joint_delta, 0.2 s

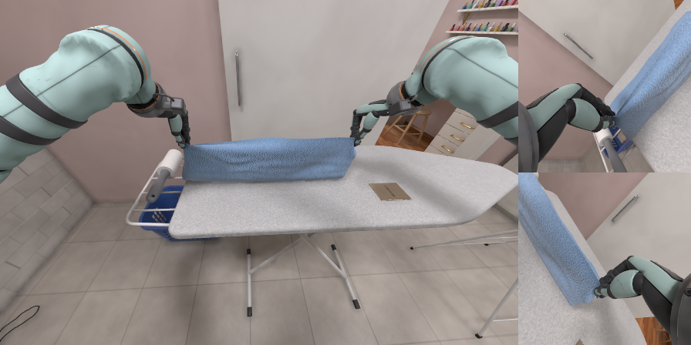R joints 92 79 -46 95 112 -92 50, 615 -283 1031, 2 0 -100, 96 29 2, 0, tips 14 37 105, 19 44 106, 4 37 106. L joints 98 59 -46 98 104 -111 86, 615 150 1032, 2 0 -100, -99 12 -2, 0, tips 12 -32 105, 19 -41 105, 3 -38 105. Torso joints 133. Camera 236 -6 1247, 76 -6 -64, -6 -100 2

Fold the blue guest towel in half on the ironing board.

R418567515615485573514501t502527486i497477489m500491495 L444543496620492524548500t504472486i496519490m502508495
